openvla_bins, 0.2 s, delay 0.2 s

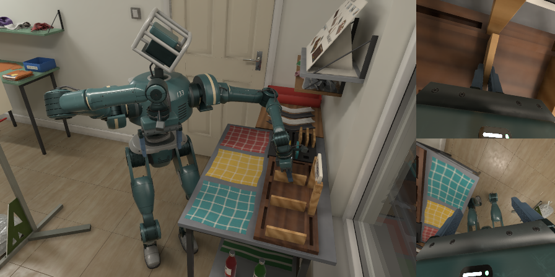R -156 34 948, -2 85 52, -91 20 -36, 110. L 378 181 1289, 31 86 41, -29 49 -82, 11. Base. Camera 1629, 2 -85 -52

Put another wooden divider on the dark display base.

128 128 128 128 128 128 255 128 131 130 128 128 127 0 128 128 128
